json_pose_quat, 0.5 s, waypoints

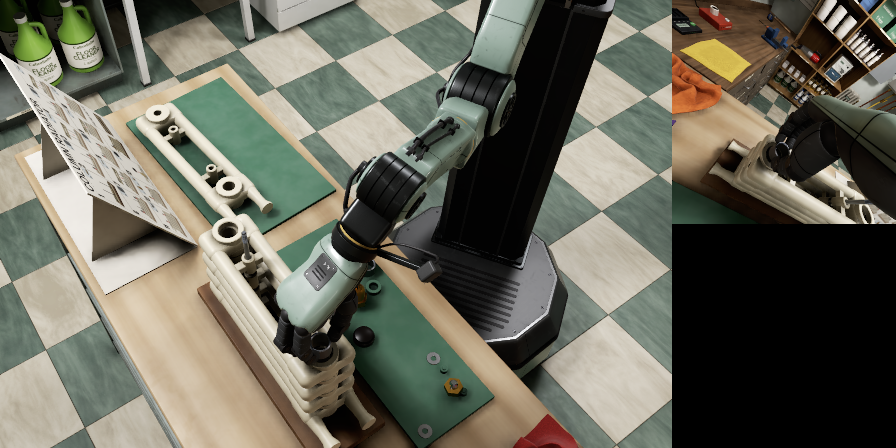R 787 -126 228, 0 0 -100, 84 -54 0, 23, tips 20 35 149, 30 76 150, 9 77 150, -14 52 67. Base. Camera 1227 77 1126, -56 -23 -79, -38 93 0
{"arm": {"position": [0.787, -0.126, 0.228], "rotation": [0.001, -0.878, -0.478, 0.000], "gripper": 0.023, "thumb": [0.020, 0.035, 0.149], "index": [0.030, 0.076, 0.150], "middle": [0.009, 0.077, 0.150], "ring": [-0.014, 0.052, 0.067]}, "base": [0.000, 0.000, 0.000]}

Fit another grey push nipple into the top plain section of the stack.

{"arm": {"position": [0.787, -0.126, 0.217], "rotation": [-0.001, -0.879, -0.477, 0.001], "gripper": 0.008, "thumb": [0.020, 0.053, 0.143], "index": [0.029, 0.068, 0.148], "middle": [0.008, 0.066, 0.146], "ring": [-0.014, 0.051, 0.067]}, "base": [0.000, 0.000, 0.001]}
